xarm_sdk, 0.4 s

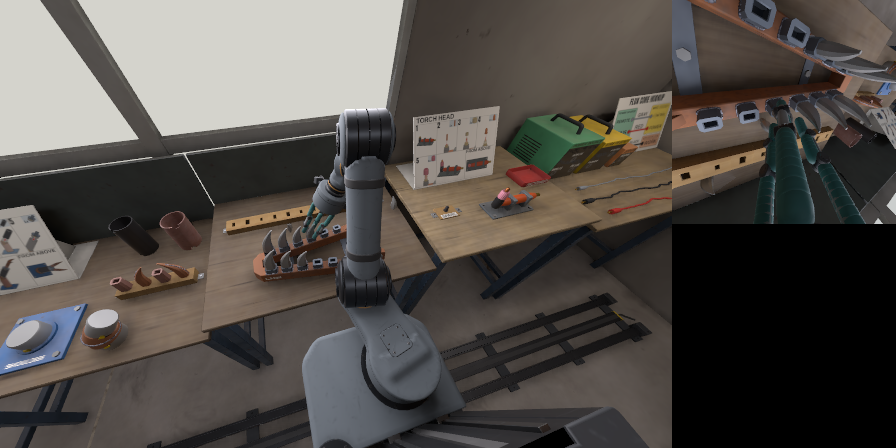R 527 97 99, 6 43 -90, -83 53 20, 35. Base. Camera 15 148 729, 62 -17 -76, -27 -96 0
arm.set_servo_cartesian([526.9, 97.3, 99.2, 167.6, 22.6, -127.4])
arm.set_gripper_position(233)
base.move(0.0, 0.0, 0.0)

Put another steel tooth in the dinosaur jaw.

arm.set_servo_cartesian([524.9, 76.9, 141.3, 167.6, 22.6, -127.4])
base.move(0.0, -0.1, 0.0)
